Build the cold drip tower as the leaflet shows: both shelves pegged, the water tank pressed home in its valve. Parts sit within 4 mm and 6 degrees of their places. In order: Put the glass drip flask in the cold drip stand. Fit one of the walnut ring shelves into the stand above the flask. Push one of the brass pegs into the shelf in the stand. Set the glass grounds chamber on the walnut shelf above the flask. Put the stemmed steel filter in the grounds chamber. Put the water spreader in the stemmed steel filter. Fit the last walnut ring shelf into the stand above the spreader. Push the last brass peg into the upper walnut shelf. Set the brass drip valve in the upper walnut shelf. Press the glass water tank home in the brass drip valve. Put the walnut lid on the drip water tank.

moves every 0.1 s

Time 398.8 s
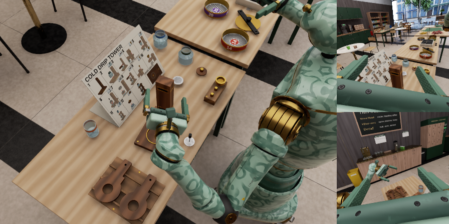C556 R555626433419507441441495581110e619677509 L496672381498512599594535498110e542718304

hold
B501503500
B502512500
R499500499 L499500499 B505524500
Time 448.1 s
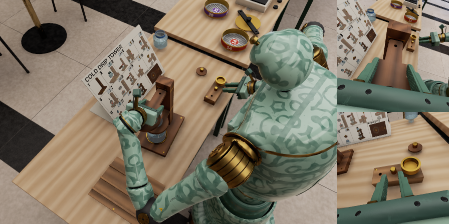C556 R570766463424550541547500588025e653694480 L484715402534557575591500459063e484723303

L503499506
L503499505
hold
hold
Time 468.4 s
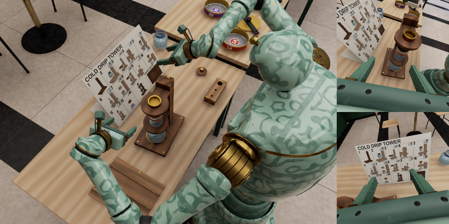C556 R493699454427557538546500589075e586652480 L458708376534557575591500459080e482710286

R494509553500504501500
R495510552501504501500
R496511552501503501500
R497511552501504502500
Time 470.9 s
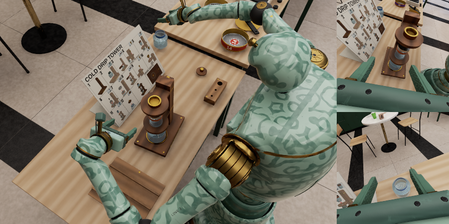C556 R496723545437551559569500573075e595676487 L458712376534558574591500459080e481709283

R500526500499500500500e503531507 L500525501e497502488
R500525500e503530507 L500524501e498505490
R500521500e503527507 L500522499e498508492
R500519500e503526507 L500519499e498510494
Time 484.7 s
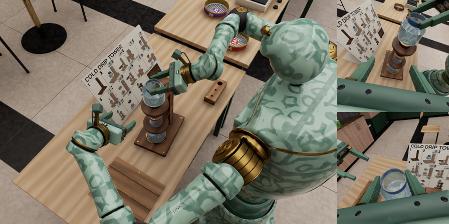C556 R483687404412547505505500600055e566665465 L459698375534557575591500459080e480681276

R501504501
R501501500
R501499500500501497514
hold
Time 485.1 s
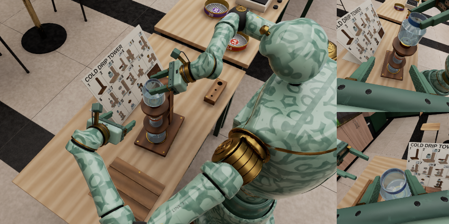C556 R483687404413550505506500600057e566664464 L458698376534557575591500459080e480681276

R501499500500500499500
hold
R502499500
R507496499
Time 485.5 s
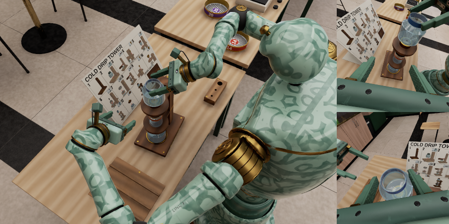C556 R484687404414551505506500600069e566663464 L458698376534557575591500459080e480680276

R513493500
R521492504
R527494511500500499484
R531503522500500497500e525503523
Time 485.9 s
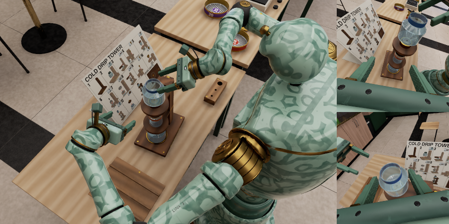C556 R492684406414551505506500600069e570661468 L458698376534557575591500459080e480680276

R531513533500499496472
R529521540500499496500
R527525542500499496500
R524527542
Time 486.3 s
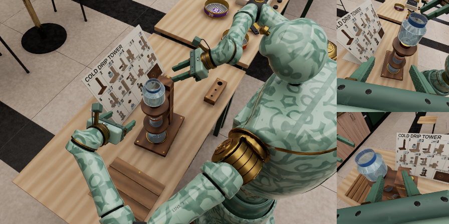C556 R505692422417556504504500600041e588667481 L458698376534557575591500459080e480681276

R521529542500500498500
R519531542500500498500
R517533541
R515534540
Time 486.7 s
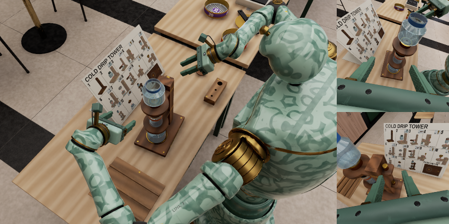C556 R513706440418557503504500600041e611674487 L458698376534557575591500459080e480681276

R514535539500499500500
R514536539
R515536538500500501500
R517536537
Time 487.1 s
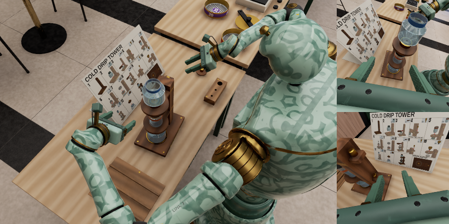C556 R520721457418557503503500600041e629679487 L458698376534557575591500459080e480681276

R518536537500500501500
R519537536
R520536535
R522536535
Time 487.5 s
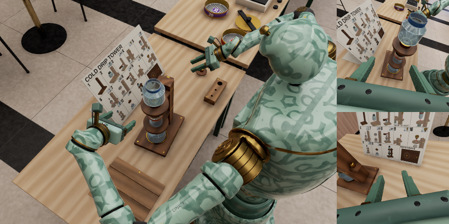C556 R528738473418556502503500600041e640681484 L458698376534557575591500459080e480681276

R523536535
R524535534
R525535534
R525535534
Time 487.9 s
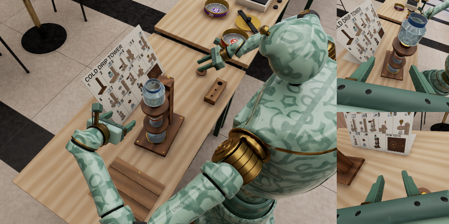C556 R539753488418557502503500600041e645683483 L458698376534557575591500459080e480681276

R525534533
R525532531
R524528528500500499500
R518521521
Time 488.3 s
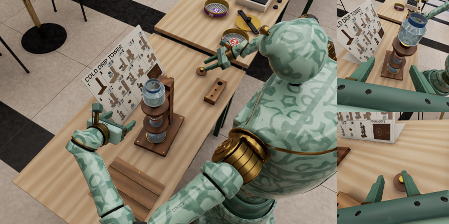C556 R550768501418557502502500600041e644687481 L458698376534557575591500459080e480681276

R511513512
R505506505
hold
hold
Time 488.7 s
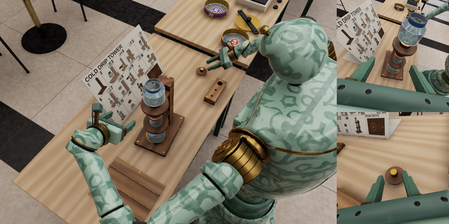C556 R553771505418557502502500600041e644689481 L458698376534557575591500459080e480681276

R500499500
R499500500
R494505500
R489510500
R485513500
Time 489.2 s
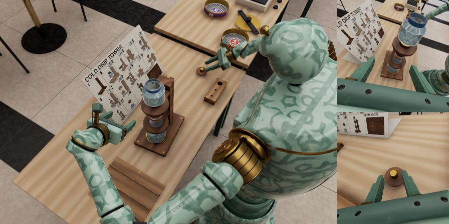C556 R550774505418557502502500600041e641691481 L458698376534557575591500459080e480681276

R484513501
R487510501
R492507500
R496503500
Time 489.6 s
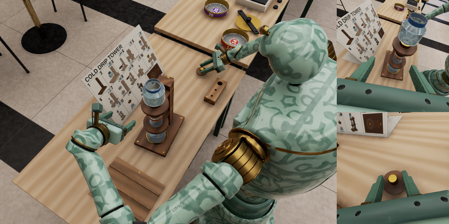C556 R545778505418557502502500600041e635695480 L458698376534557575591500459080e480681276

hold
hold
R501500499500501500467
hold
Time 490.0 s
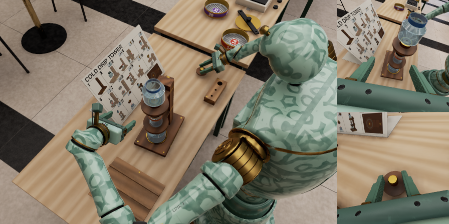C556 R544779505418557503503500600026e634696480 L458698376534557575591500459080e480681276

hold
hold
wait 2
R500493500
R499485499
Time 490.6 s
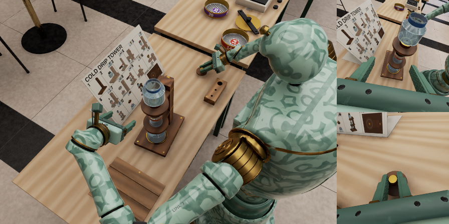C556 R544778505418557503504500600020e635695480 L458698376534557575591500459080e480681276

R495474491500499500500
R490465483
R485460476500499500500
R482460471
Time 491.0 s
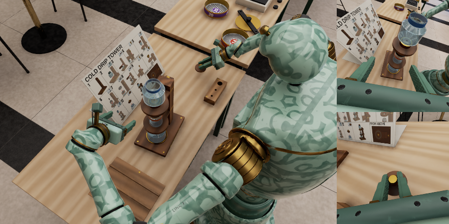C556 R540764499418557503503500600020e639686483 L458698376534557575591500459080e480681276

R482460469
R482460468500498500500
R482461467e495481505
R482461467e494485504
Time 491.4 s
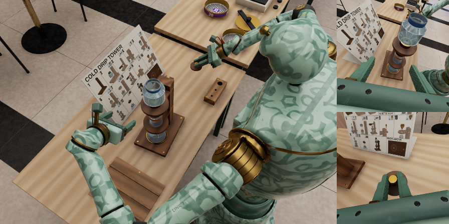C556 R532747485418557501501499600020e638677486 L458698376534557575591500459080e480681276

R483461467499498500500e492486504
R483461467e489485504
R483461466500498500500
R484461466500498501500
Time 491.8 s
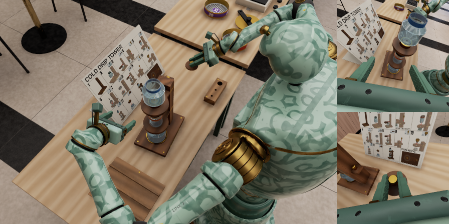C556 R525732473418558500500500600020e634670487 L458698376534557575591500459080e480680276

R485461466500498501500
R486461466500497500500
R487461465500497500500
R487460464500497500500
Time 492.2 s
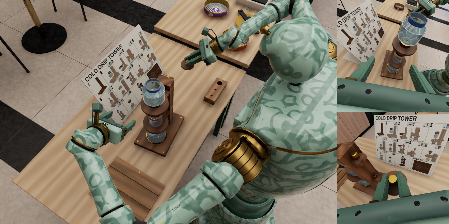C556 R518713456418557496496500600020e626664489 L458698376534557575591500459080e480681276

R488461464500497500500
R488462464500497500500
R488462463500497500500
R488463462500497500500
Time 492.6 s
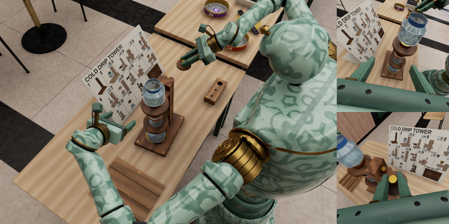C556 R512696440419558493491500600020e613653488 L458698376534558575591500459080e480681276

R487465460500497500500
R485467459500496500500
R482470459500496501500
R480474458500497501500
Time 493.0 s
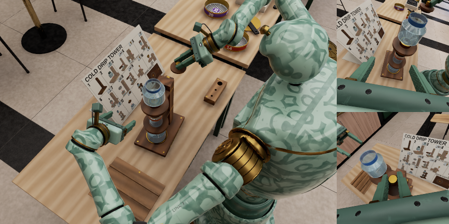C556 R505682422419558489486500599020e598641482 L458698376534558575591500459080e480681276

R478480459500497500500
R478487463500497500500
R483493474
R489497485500499501500
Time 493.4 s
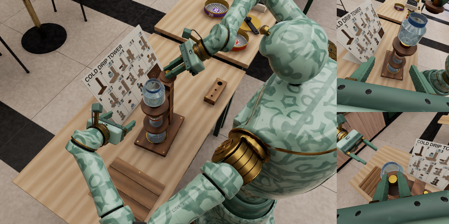C556 R496676407420558486483500598020e583635472 L458698376534557575591500459080e480681276

R495498494
hold
hold
hold
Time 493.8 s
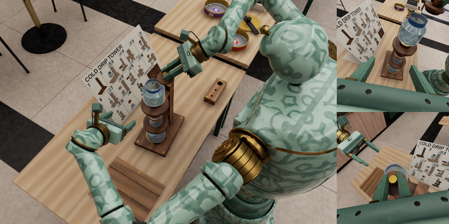C556 R494676405419557486482500598020e581635471 L458698376534557575591500459080e480681276

R494500499
R487500497
R481501495
R478502495
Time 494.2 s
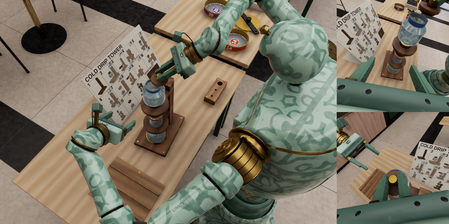C556 R488676404420558486482500598020e577636469 L458698376534558575591500459080e480680276

R482504496
R488506497
R495507499
R499507500
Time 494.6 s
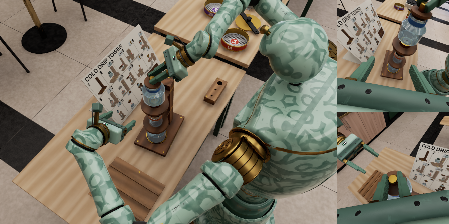C556 R483679403419558486482500598020e573638466 L458698376534557575591500459080e480680276

R501506500
R502505500
hold
hold
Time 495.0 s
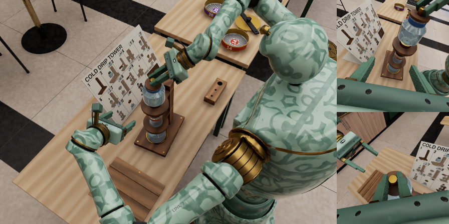C556 R483681403419557486482500598020e573640467 L458698376534557575591500459080e480680276

R500500500
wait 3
R501500500500500500514
hold
hold
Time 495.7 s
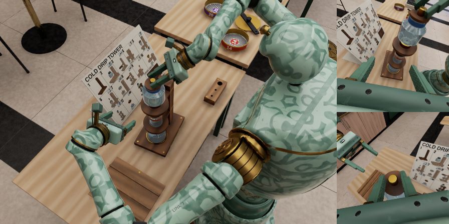C556 R483681403419557486482500598034e573640467 L458698376534557575591500459080e480681276

R500499500
R503497500
R508494501
R515490504
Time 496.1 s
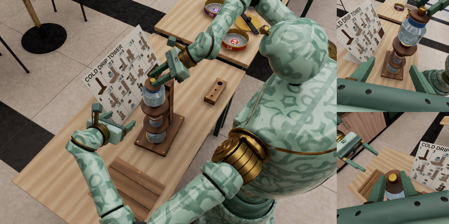C556 R486679404419557486482500598034e574639467 L458698376534557575591500459080e480681276

R522486507
R529485514500500500516
R534488523
R536493531499500499524
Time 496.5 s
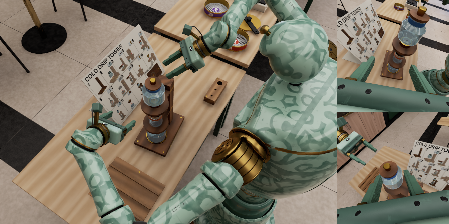C556 R499674411419557486482500598064e586635474 L458698376534557575591500459080e480681276

R536496535
R534498534500500500513
R531499531
R525500525
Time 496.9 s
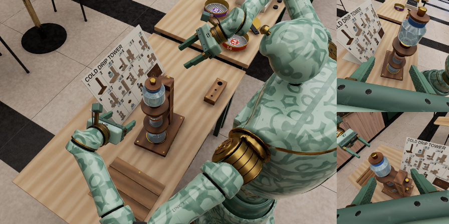C556 R513673425419557485482500598080e607637483 L458698376534557575591500459080e480681276

R517501517500501499500
R509501509
R504500503
hold
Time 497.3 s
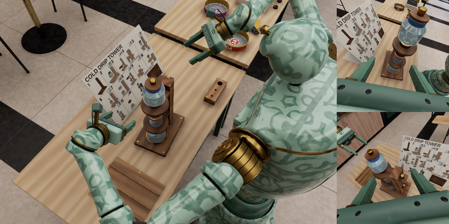C556 R516673429419557486483500599080e614639485 L458698376534557575591500459080e480681276

hold
hold
hold
hold
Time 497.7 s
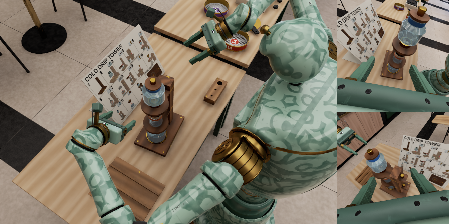C556 R516673429419558486483500599080e614638485 L458698376534557575591500459080e480681276

hold
hold
hold
hold
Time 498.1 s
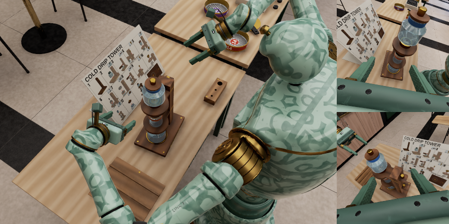C556 R516673429419558486483500599080e614638485 L458698376534557575591500459080e480681276

done
